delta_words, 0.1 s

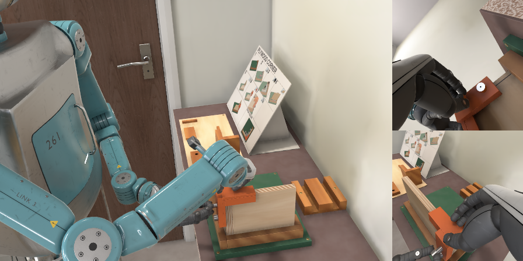R 25 626 819, -36 85 39, 81 8 58, 24, tips 15 27 124, 21 66 125, 4 67 125. L -24 685 814, 99 1 13, -13 0 99, 6, tips 15 -36 124, 20 -56 125, 3 -57 125. Base. Camera 816, -4 50 87, 100 8 0

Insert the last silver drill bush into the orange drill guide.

R down 1 tipaway 0 open 1t500500500i500501500m500501500 L right 8 away 2 tipaway 0 close 6t503479492i499514494m501509496 B500500500
